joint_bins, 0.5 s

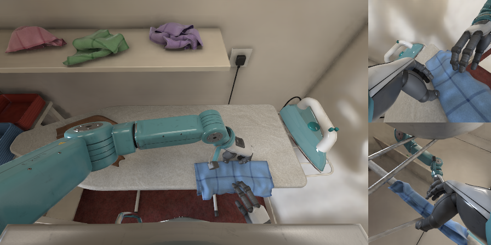R joints -41 -3 11 94 141 -60 -146, 231 -180 867, 79 36 -49, 45 20 87, 73, tips 15 3 124, 21 91 125, 4 91 125. L joints 56 -2 -86 81 57 -52 -7, 336 -175 913, 0 0 -100, -5 100 0, 33, tips 15 -23 124, 21 -71 126, 4 -71 126. Torso joints 410. Base. Head 0 54. Camera 110 0 1457, 58 0 -81, 0 -100 0

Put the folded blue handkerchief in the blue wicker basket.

128 128 128 128 128 128 128 194 128 128 128 128 128 128 128 128 128 123 127 125 123 121 134 129 89 128 128 128 128 128 128 128 128 128 128 128 128 128 128 128
